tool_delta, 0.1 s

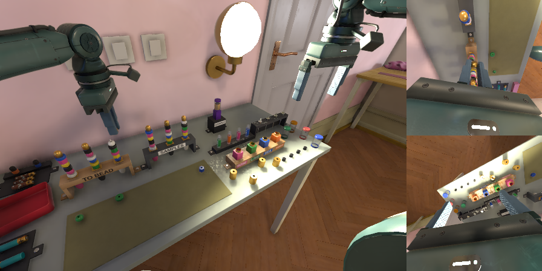R 303 177 436, 0 100 0, -96 0 -30, 110. L -245 258 387, 1 100 1, 20 1 -98, 15. Base. Camera 1209, 0 59 81, 100 0 0

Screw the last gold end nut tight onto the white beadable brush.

R500500500 L479495497500500485485 B500500500
